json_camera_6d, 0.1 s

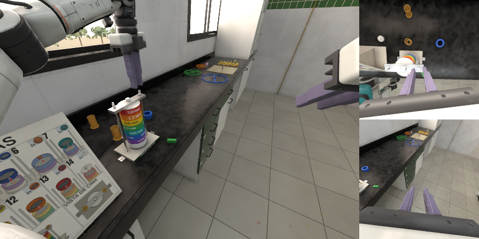R 281 -38 297, 17 14 98, 97 13 -19, 30. L -165 -138 541, 0 82 57, 34 -53 77, 24. Base. Head 25 34. Camera 1364, 0 -82 -57
{"right": {"position": [0.281, -0.038, 0.297], "rotation": [0.153, -0.981, 0.117, 0.974, 0.130, -0.187], "gripper": 0.030}, "left": {"position": [-0.165, -0.138, 0.541], "rotation": [-0.940, -0.191, 0.284, 0.342, -0.532, 0.774], "gripper": 0.024}, "base": [0.000, 0.000, 0.000], "head": [0.441, 0.601]}

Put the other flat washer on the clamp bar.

{"right": {"position": [0.281, -0.038, 0.297], "rotation": [0.153, -0.981, 0.117, 0.974, 0.130, -0.186], "gripper": 0.030}, "left": {"position": [-0.162, -0.150, 0.521], "rotation": [-0.930, -0.221, 0.293, 0.367, -0.529, 0.766], "gripper": 0.024}, "base": [0.000, 0.000, 0.000], "head": [0.439, 0.600]}
